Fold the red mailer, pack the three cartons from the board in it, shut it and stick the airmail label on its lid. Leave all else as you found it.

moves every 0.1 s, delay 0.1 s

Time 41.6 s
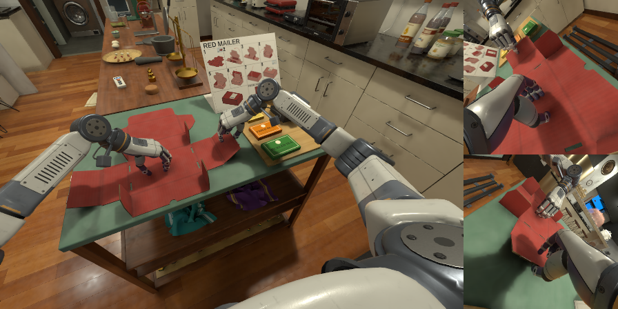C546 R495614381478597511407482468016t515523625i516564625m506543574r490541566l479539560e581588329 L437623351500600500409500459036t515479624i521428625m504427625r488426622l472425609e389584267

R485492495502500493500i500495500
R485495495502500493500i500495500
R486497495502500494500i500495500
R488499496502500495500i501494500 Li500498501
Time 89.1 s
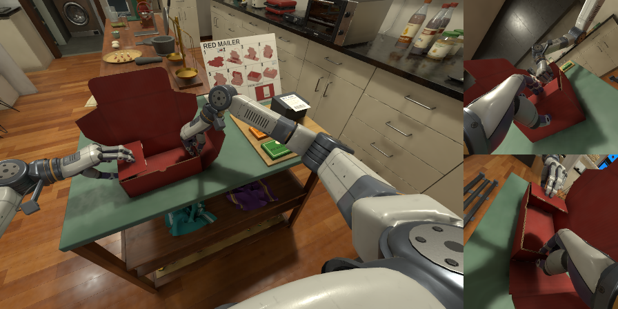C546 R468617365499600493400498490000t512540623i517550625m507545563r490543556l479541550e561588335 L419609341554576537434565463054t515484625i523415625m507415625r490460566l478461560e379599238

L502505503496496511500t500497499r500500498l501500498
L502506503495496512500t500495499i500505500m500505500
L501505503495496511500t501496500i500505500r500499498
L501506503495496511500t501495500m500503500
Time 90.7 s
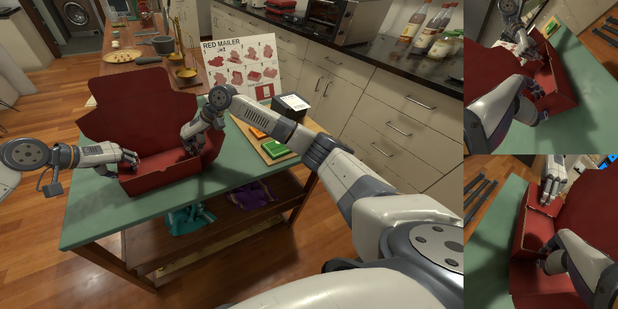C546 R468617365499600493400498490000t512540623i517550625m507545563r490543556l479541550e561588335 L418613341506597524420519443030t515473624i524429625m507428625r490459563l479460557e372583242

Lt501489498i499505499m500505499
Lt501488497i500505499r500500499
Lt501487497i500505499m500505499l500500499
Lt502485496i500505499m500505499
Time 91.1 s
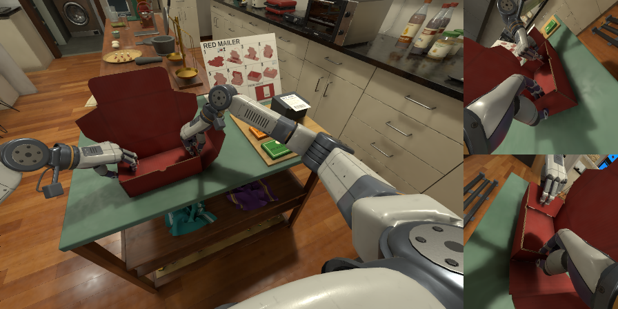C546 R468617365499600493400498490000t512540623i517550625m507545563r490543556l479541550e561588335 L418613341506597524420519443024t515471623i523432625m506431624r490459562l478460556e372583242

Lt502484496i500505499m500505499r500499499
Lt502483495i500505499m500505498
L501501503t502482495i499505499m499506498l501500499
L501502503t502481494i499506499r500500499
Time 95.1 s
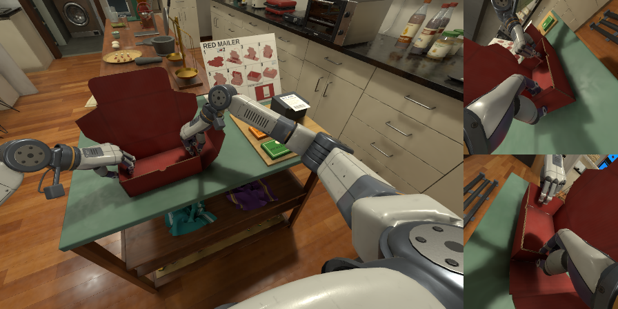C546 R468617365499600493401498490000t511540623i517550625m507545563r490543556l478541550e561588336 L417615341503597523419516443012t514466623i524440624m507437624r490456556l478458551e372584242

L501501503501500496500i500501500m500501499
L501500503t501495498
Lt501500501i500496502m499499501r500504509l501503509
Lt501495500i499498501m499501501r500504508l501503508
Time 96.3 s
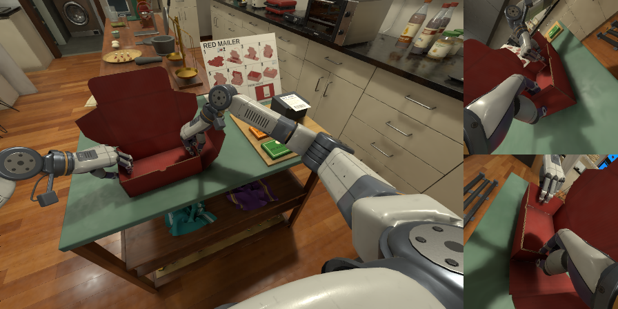C546 R468617365499600493400498490000t512540623i517550625m507545563r490543556l479541550e561588335 L417614340514594530422529445010t514464623i523441624m506438625r490458559l479459554e372587237

L497501501504500494500i498515493r500499497e500504492
Ll500499499
hold
Lt506468484m500520489
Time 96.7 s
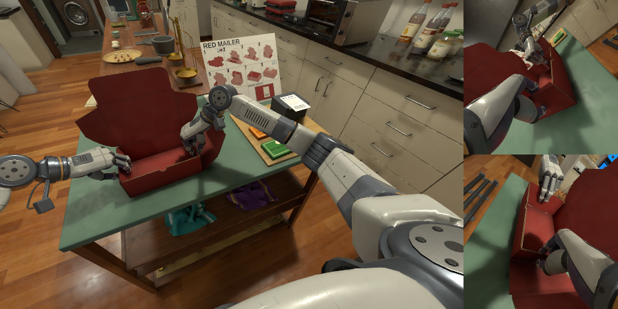C546 R468617365499600493400498490000t512540623i517550625m507545563r490543556l479541550e561588335 L417614340520592534424537447009t513463623i522440624m506437625r490457557l478458552e372589234

hold
L500501502498500501500
L502501502494500507500
L503501503491500512500
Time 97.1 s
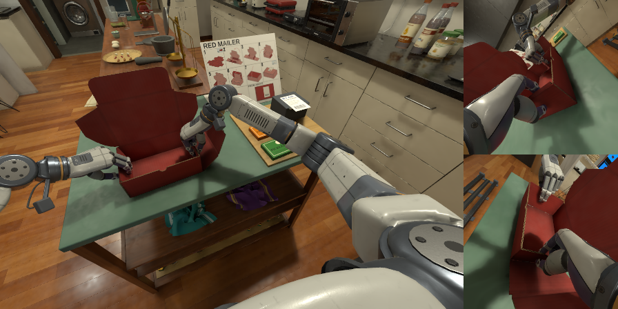C546 R468617365499600493400498490000t512540623i517550625m507545563r490543556l479541550e561588335 L416614340519592533423535446008t514462622i523440624m511438625r490457556l478458551e372589235

L503501503489500514500
L503504503490500511500t505468483i498517493m494521489
L503510503494500506500
L502515502
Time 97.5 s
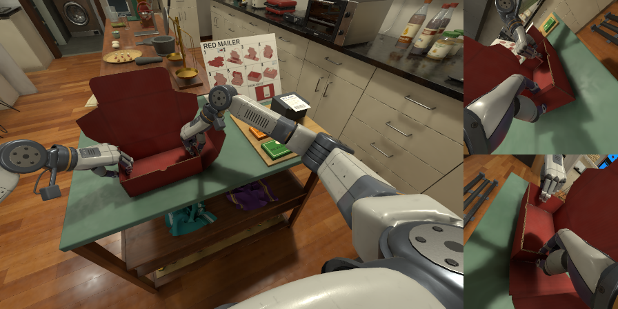C546 R468617365499600493400498490000t512540623i517550625m507545563r490543556l479541550e561588335 L416614340502597523420515443003t515460622i522443623m510441624r490458554l478458551e372583241

L502519502t504468483i498514495
L502522502t505467482i498515494m496517492
hold
hold
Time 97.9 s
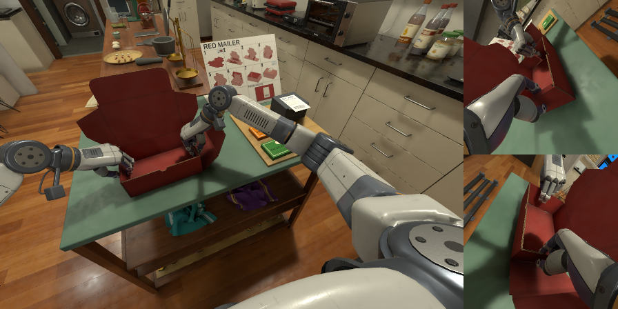C546 R468617366499600493400499490000t512540623i517550625m507545563r490543556l478541551e560588336 L416615341501597524420515442003t515461623i524444624m510442624r490458553l478458551e372583242

hold
hold
hold
L502522502494501502500t505469484i496513494m495515492
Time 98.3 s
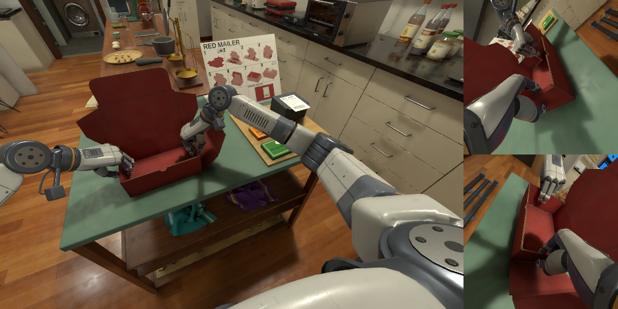C546 R468617366499600493400499490000t512540623i517550625m507545563r490543556l478541551e560588336 L416615341501597524420515442003t515461623i525444624m510441625r490458554l478458551e372583242

L501522502493501503500t503476489i497509496m495511494l500500499
L501522502492501504500t502482493i498506498m496509496
L500522503492501504500t502486495i499505498m497508496
Lt502489497i499504499m498507497
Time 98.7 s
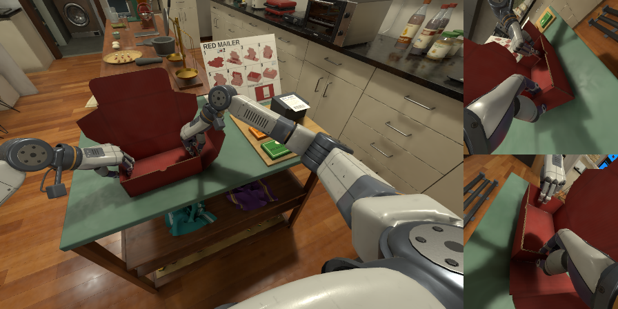C546 R468617366499600493400499490000t511540623i517550625m507545563r490543556l478541551e560588336 L416615341497598521419510442004t515460622i523443624m507440625r491458553l478458550e372582244

Lt502491497
Lt501492498i499503499m500506498
Lt501493498l501500501
L500522502t501494498i500502499m500505498
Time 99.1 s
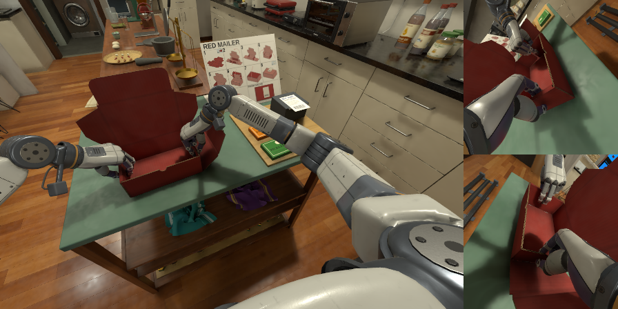C546 R468617366499600493400499490000t511540623i517550625m507545563r490543556l478541551e560588336 L416615341496598520419508442005t515461623i523442625m506440625r490458553l478458550e372582245

hold
hold
L499522502t501494498
Lm499504498
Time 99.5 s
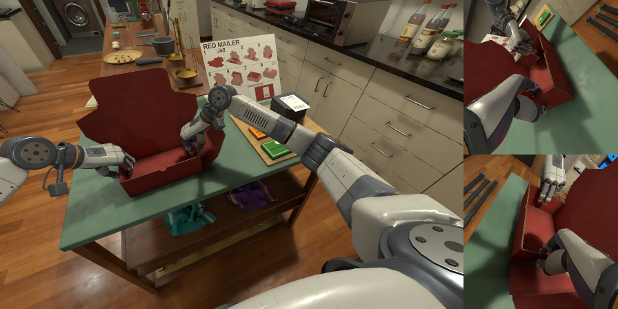C546 R468617366499600493400499490000t511540623i517550625m507545563r490543556l478541551e560588336 L416616341496598520419508442006t514462623i524442624m507440625r490458553l478458551e372582244

Lt501495499
L499523502
Li499501500
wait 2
R500506502t504513495i502486494 L499513502493501502500t502491497i500504499m500506498
R500501502t500501500i500499500 L500505502492502504500t502489496
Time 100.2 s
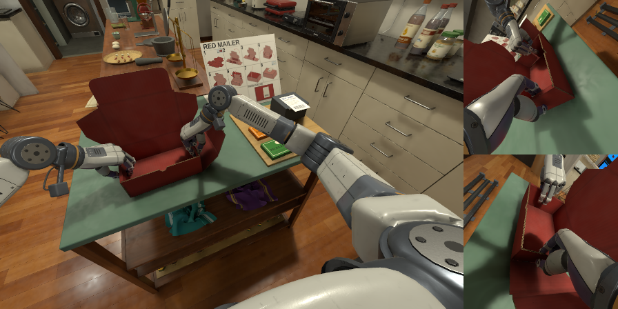C546 R468617366499600493400499490000t511540623i517550625m507545563r490543556l478541551e560588336 L416616342495598521419508442006t514462623i523442625m506440625r490458553l478458551e372582245

R500500502t500498500i500502500 L501505503492503505500t502489496i499505498m499508497
R500497501t500496500i500504500 L500505502494502505500
R500482500t502490500i499512499m500499503r500499502l500499502 L500505500496501503500m499506498
R500464501500499500500t503489500i498513499m500499505r500500504l500498504e499481508 Lt502488496
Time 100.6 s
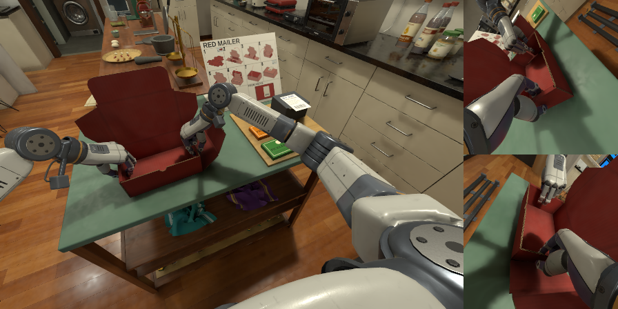C546 R469616365501600492401500490000t511537624i517553625m507545563r490543556l478541551e560587335 L416615341490599513417499445005t515462623i523443624m506441625r490457556l478458551e374580247

R502450503501496503500t503495500i499509500r500498505l500499503 Le499497500
R505444505502493506500t502499501m500500507r500499503l501499505
R507448508503490509500r500500502
R510457511503489510500m500500505r500500502l501500504
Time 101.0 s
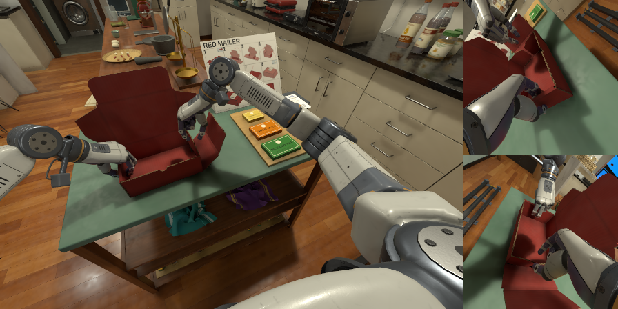C546 R470597366497600493401496484011t514528624i515565625m507543569r490541561l478540555e560579338 L416616341489599512417497445005t514462623i523443624m506441625r490457556l478458551e374578248

R519470514501493511500r500500502l500500502
R530481518499499511500r500500502
R540491522498503512500r500500502l500500501 L499505500499500501500
R545498524497504513500
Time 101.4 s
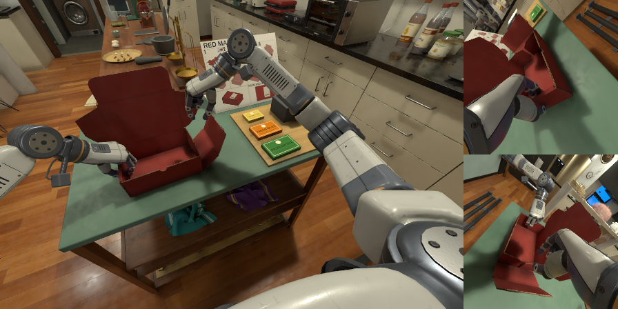C546 R477582372481598495405481475011t514529625i516565625m507543574r490541564l479539559e565576339 L417616341489599512417497445005t514462623i523442624m506441625r490457556l478458551e374578248

R543501523497504512500r500499501
R536501519498503509500r500499501
R520501510499502505500
R507501504
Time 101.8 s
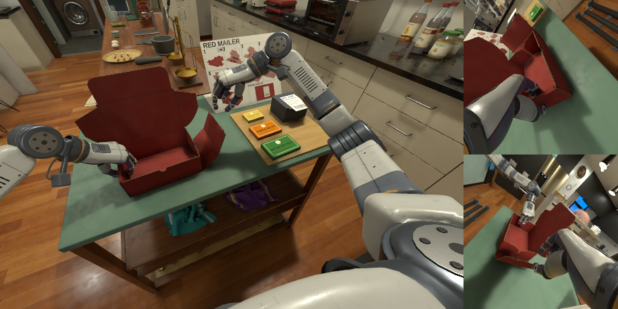C546 R494581380465593493409464481011t515529625i516565625m507543574r490541565l479539560e576580334 L416616341488599512417497445005t514462623i523443624m506441625r490457556l478458551e373578248

hold
hold
hold
hold
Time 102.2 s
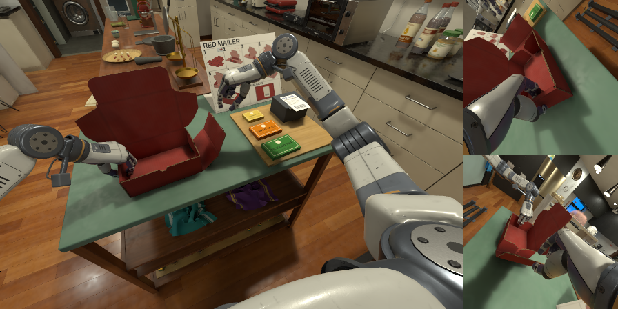C546 R496581381463593493409462482011t514529625i516565625m507543574r490540566l479539560e578580334 L416616341488599512416497445005t514462623i523443624m506441625r490457556l478458551e374578249

R499501500
hold
R499501500
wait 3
Rt500496501i500506502m499500505 Lt501487495m500505498
Rt500484502i500516502m498505523
Rt500470501i502529501m497528544
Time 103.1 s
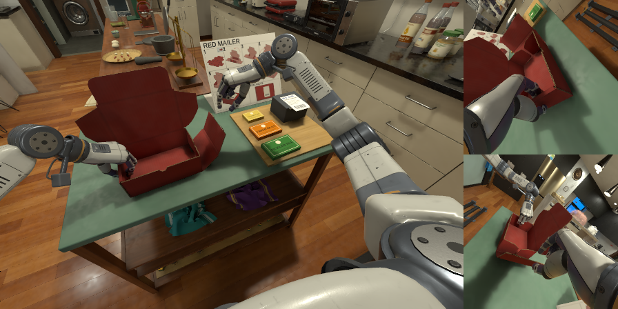C546 R496581381463593493409463482015t514526625i516570627m506543578r490540566l479539560e578580334 L416616341488599512416497445005t514462623i523442624m506441624r490457556l478458551e374578249

Rt501466497i506530498m500552542
Rt501476496i505521497m501550524
Ri505511497m502535505
Ri503504499m501516500
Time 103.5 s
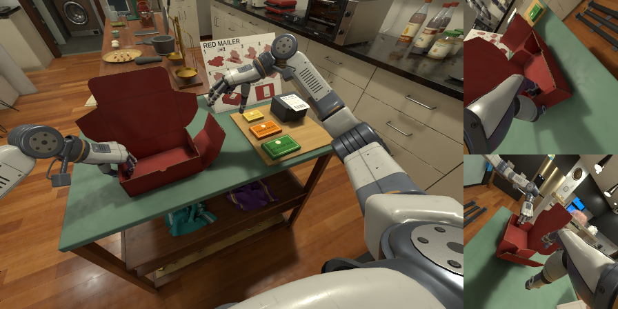C546 R496581381463593493409463482094t515490624i521604625m505595626r490540566l479539560e578580334 L416616341488599512417497445005t514462623i523442624m506441624r490457556l478458551e374578248

hold
hold
hold
R501501501t500502501i500499501m500499500
R507504504499501504500t500516501i500488501m500488500
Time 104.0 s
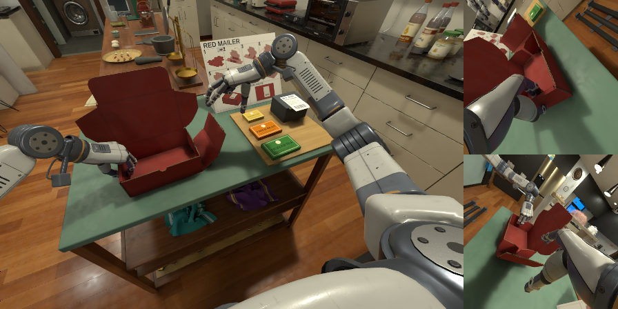C546 R496581381463593493409463482096t515488623i524605624m506606625r490540566l479539560e578580334 L416616341488599512417497445005t514462623i523442624m506441624r490457556l478458551e374578248

R513507507498502508500i500487501e512508492
R517509509498503510500t500511501i500488500m500489500e514509491
R517511509498503510500t500505500i500490500m500488500
R513514508498502510500t500500498i500496500m500495500
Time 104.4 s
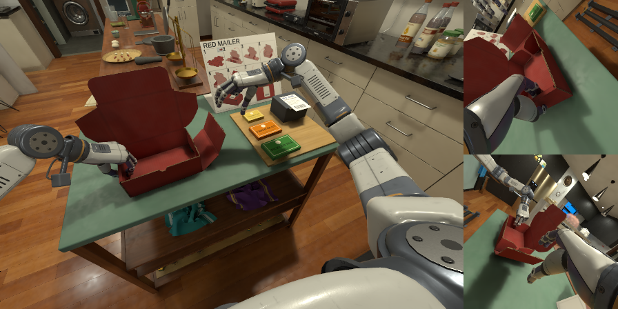C546 R501583384453588492413452486072t515504627i523590626m506592626r490540566l479539560e582583331 L416616341488599512417497445005t514461623i523442624m506441624r490457556l478458551e374578248

R509517506498502510500t500501498i500496500m500495500
R504519503499501509500t500498500i500498500
R501520500499499507500t500504500i500495499m500494499r500500499l500500499
R498522499499498506500t500501500i501500500m500499500r500500501l501500500
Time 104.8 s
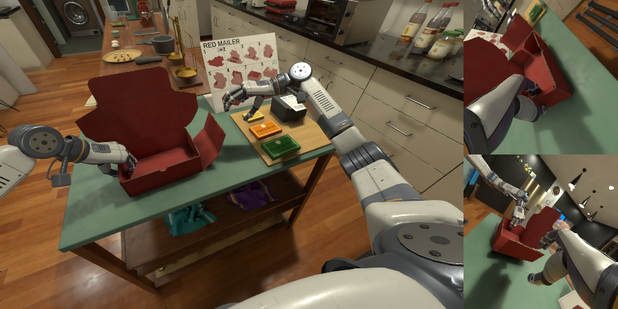C546 R504590385441580492421440488066t515504625i523584626m506585626r490540566l479539560e584589327 L416616341488599512417497445005t514461623i523442624m506441624r490457556l478458551e374578248

R496525498499499507500t500507500i500498500m500498500r500500499l500500499
R496526498499499507500t500503500i500502500m500502500r500500501l500500501
R496525498499499506500t500503500i500499500m500499500r499500500l500500499
R496522498499499506500t500500499i500502500m500501500r500500501l500500501
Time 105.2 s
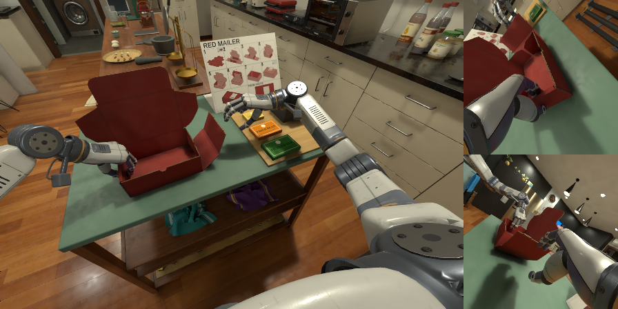C546 R503600384433574489427432488059t515509625i524583625m506584625r490540566l479539560e582596324 L416616341488599512417497445005t514461623i523442624m506441624r490457556l478458551e374578248

R497518498499499505500i500501500
R498511499t500499500
hold
Rl500500499 L499504500
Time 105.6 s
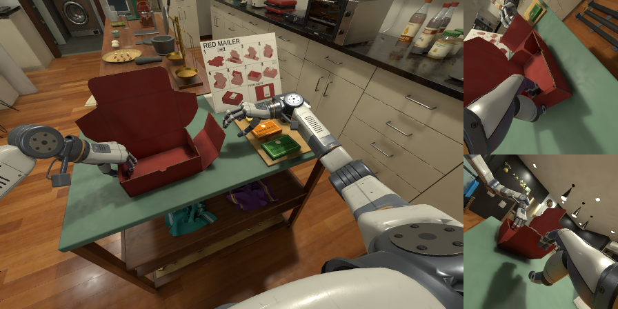C546 R502606383429569488432428488060t515509624i524584625m506584625r490540566l479539560e580601322 L416616341488599512417497445005t514461623i523442624m506441624r490457556l478458551e374578248

hold
hold
Li500504499m500505499
R500500501
hold
R500500501
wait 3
R496500496500498500500e501498501
R492500490500496500500
